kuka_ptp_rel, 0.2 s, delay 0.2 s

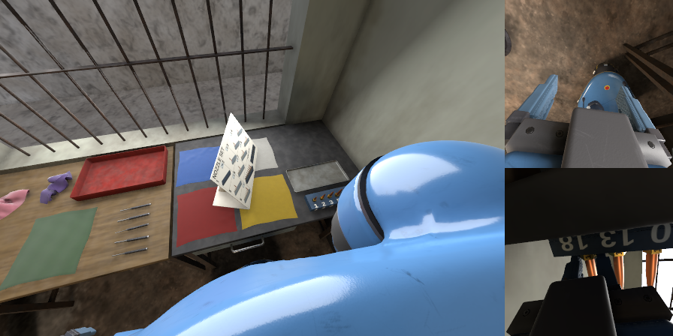R joints 96 23 44 88 -71 68, 238 -750 895, 91 -38 -15, 39 92 -1, 25. L joints 73 0 108 0 -108 -28, 179 550 883, 0 0 -100, 71 -71 0, 94. Torso joints 745. Base. Head -25 54. Camera 96 -30 1661, 53 -24 -81, -41 -91 0

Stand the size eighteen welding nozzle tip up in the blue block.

R: PTP_REL {A1 -0.04, A2 1.09, A3 -2.76, A4 0.54, A5 0.08, A6 -1.69}
R: GRIP(0.3)
L: PTP_REL {A1 -0.12, A2 -0.16, A3 0.30, A4 -0.04, A5 -0.08, A6 0.11}
